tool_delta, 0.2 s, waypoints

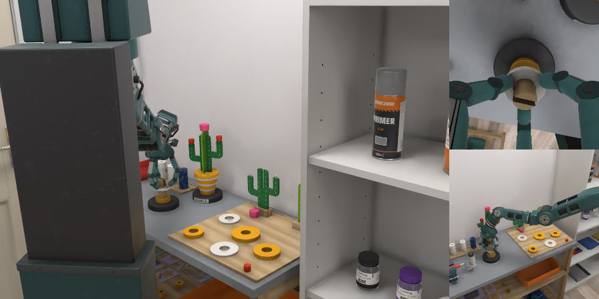R -238 637 1677, 0 100 -1, 50 -1 -87, 40, tips 0 -25 151, 25 15 152, -26 15 152. Base. Camera 724, -1 30 95, 100 3 0

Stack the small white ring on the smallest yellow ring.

R500500526500500500486t500506498i489494496m511494496 B500500500
